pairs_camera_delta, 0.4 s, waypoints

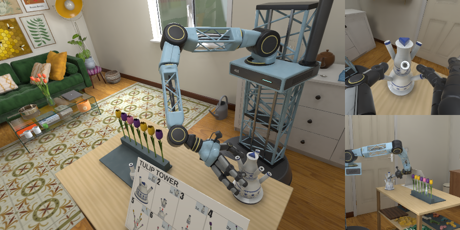R 273 197 765, 92 39 -3, -26 54 -80, 74, tips 0 -49 175, 30 116 164, 0 48 178, -30 115 165. Base. Camera 776, -11 -83 -54

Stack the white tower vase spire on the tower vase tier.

position x=-141 y=-91 z=-4 rotation rx=+7.8 ry=-7.2 rz=+13.4 grip=+2 thumb thumb_x=+0 thumb_y=-1 thumb_z=+0 index index_x=+0 index_y=+9 index_z=-7 middle middle_x=+0 middle_y=+1 middle_z=+0 ring ring_x=+0 ring_y=+10 ring_z=-8 | base forward=+0 left=+0 turn_left=+0.0
